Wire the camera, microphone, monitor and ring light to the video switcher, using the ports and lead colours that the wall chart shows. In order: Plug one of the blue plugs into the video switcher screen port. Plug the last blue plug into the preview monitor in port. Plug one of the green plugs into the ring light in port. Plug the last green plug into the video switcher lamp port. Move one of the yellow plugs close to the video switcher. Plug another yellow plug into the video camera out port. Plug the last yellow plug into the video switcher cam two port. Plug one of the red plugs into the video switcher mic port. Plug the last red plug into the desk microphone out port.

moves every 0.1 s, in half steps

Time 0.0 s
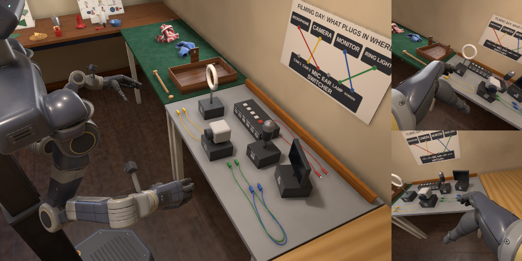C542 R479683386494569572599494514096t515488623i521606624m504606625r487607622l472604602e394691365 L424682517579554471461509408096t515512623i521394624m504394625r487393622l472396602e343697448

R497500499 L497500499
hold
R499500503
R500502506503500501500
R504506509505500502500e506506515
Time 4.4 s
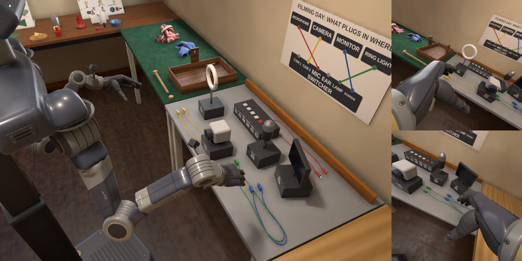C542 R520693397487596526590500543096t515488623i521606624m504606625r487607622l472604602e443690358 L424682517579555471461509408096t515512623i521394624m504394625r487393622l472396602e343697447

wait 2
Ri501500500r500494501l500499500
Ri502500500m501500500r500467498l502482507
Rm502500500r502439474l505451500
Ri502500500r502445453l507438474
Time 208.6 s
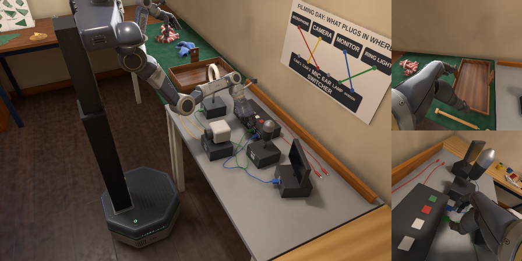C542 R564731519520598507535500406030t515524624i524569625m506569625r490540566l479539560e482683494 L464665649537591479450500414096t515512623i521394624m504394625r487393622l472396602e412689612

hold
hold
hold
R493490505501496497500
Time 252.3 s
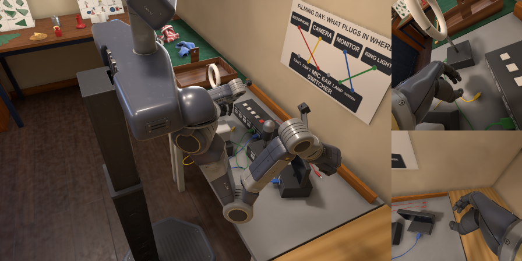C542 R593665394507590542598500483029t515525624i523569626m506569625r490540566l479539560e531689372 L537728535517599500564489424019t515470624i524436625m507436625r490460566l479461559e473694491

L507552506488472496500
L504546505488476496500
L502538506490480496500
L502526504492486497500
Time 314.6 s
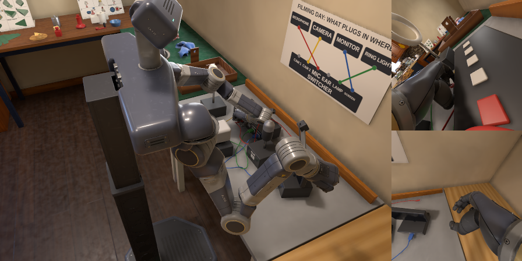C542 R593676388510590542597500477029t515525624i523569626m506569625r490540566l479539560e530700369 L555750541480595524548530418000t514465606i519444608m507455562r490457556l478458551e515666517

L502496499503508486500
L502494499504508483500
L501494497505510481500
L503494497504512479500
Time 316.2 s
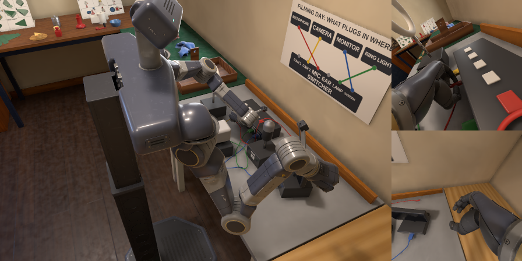C542 R593676388510590542597500477029t515525624i523569626m506569625r490540566l479539560e530700369 L557749542514594530543522413000t514465606i519445608m507455562r490457556l478458551e506663531

L510498504505500496500
L516498507507500495500e504512488
L516498508507500495500e502516488
L516498508505500496500e501514491
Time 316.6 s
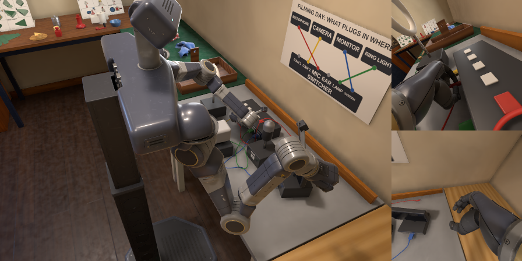C542 R593676388510590542597500477029t515525624i523569626m506569625r490540566l479539560e530700369 L558749542516593534544524414000t513464606i519445608m507455562r490457556l478458551e506665529

L514498507
L509500505502500499500
hold
hold
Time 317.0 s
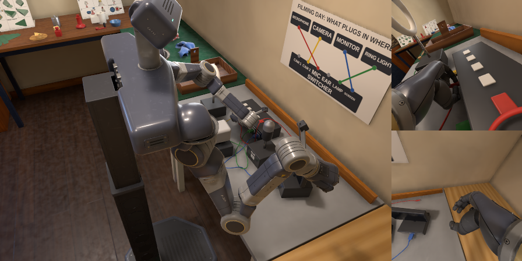C542 R593676388510590542597500477029t515525624i523569626m506569625r490540566l479539560e530700369 L559749542517592535545525414000t513464606i519445608m507455562r490457556l478458551e506666529

L505498502
L502498499t504489495i502511493
L499500498t502496498i501504498
L498500496t500501500i499500500
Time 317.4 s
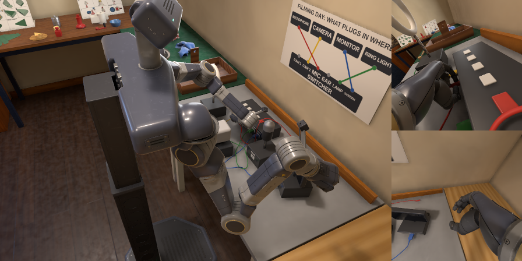C542 R593676388510590542597500477029t515525624i523569626m506569625r490540566l479539560e530700369 L559749542518592535545525414001t514465606i520444608m507455562r490457556l478458551e506666529

L498500496t499502500i499499500
L498498496t499504501i499498499
L497494497t499505501i499497499
L496484500t502504500i499494500m500501505r500501502l501501503
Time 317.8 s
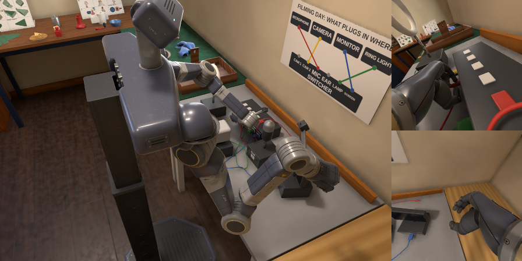C542 R593676388510590542597500477029t515525624i523569626m506569625r490540566l479539560e530700369 L559748541518592535545524414007t513470607i518440607m507455562r490457556l478459551e505666529

L493464499t503501500i499494500m500502507r500502506l500501503
L492446497t504499499i500497500m500501508r500501504l501502506
L494430496500502500500t503499500m500500506r500501503l500501503e493460526
L498420494497506499500m500500505r500500502e496452528
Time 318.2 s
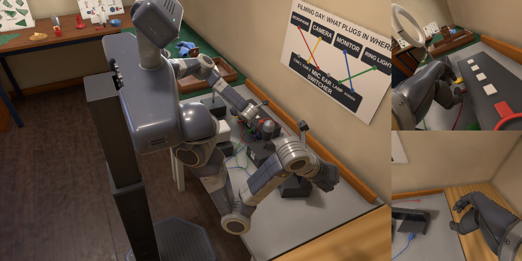C542 R593676388510590542597500477029t515525624i523569626m506569625r490540566l479539560e530700369 L558735541518592535543524413009t517470606i518436608m507456572r490459561l478461556e504660534

L504428490497514497500l500500502e492454527
L513440484498522494500r500500502e491462521
L520452481497530493500r500500502e489464520
L526460479495534493500r500500502l501500502e490464517
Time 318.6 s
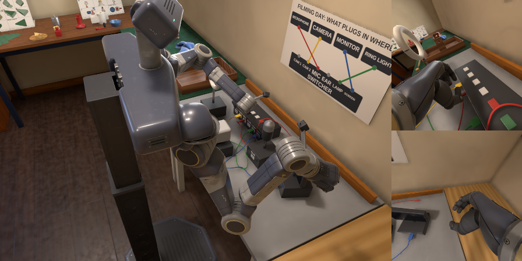C542 R593676388510590542597500477029t515525624i523569626m506569625r490540566l479539560e530700369 L562723537528592528527520406008t517470606i518436608m507457574r490459564l478461558e501651540

L528462478493536494500r500500502
L528462478493536492500t500501500
L528462478493536492500r500501501
L530462479493536494500r500501501e483464516
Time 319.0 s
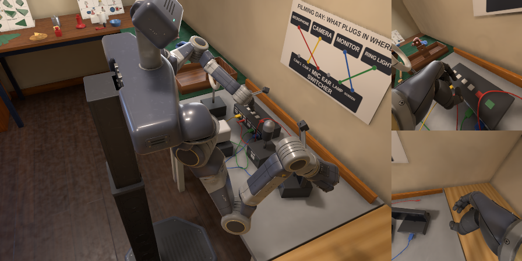C542 R593676388510590542597500477029t515525624i523569626m506569625r490540566l479539560e530700369 L569714531538591514501514401009t517470606i518436608m507457574r490460566l479461559e497644544

L530460479493536494500e482464514
L530462477491536495500i499499500e474468517
L528462480491536495500e474472515
L528462480491536495500e474468515
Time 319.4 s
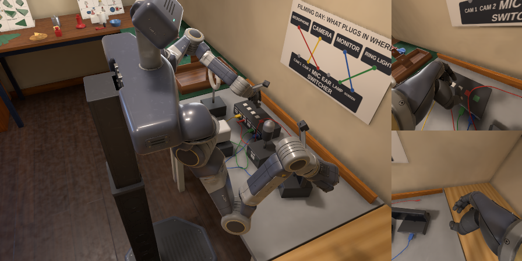C542 R593676388510590542597500477029t515525624i523569626m506569625r490540566l479539560e530700369 L577706526543590497475509404009t517470606i517435608m507456574r490460566l479461559e492636547

L528464480490536497500
L526466483492532497500t500501500
L518474486495524498500
L511482491497514497500
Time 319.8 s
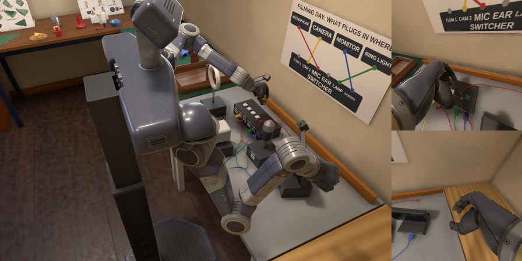C542 R593676388510590542597500477029t515525624i523569626m506569625r490540566l479539560e530700369 L582700522542589483455505411010t517471606i517435608m507456574r490460566l479461559e488631549

L505490496497506499500
hold
hold
hold
B501501497
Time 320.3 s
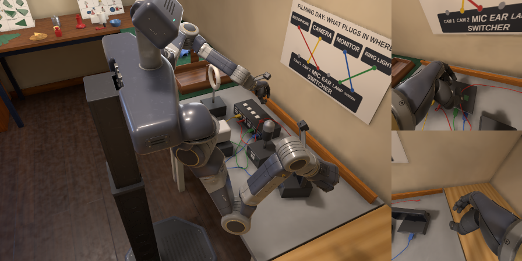C542 R593676388510590542597500477029t515525624i523569626m506569625r490540566l479539560e530700369 L583699522542589482453504412010t517471606i517435608m507456574r490460566l479461559e487630549

B503505488
B507510475
B511515461
B515520450
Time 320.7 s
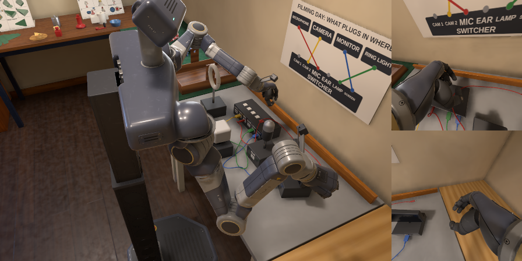C542 R591676381513590541595500468029t515525624i523569626m506569625r490540566l479539560e528700369 L592699516540589479446504416010t517471606i517435608m507456574r490460566l479461559e497630552

B518524441
B520526434
B522527429
B523528426
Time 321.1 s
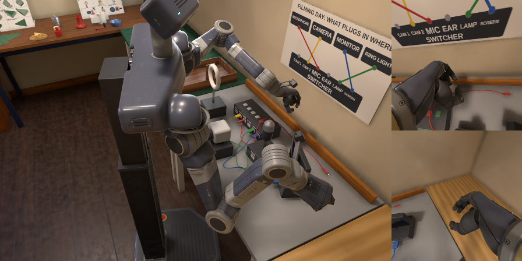C542 R584676370521590537586500450029t515525624i523569626m506569625r490540566l479539560e520700370 L613699501535589471429504429010t517471606i517435608m507456574r490460566l479461559e526631555

B522529426
B521528429
B520525435
B518522442
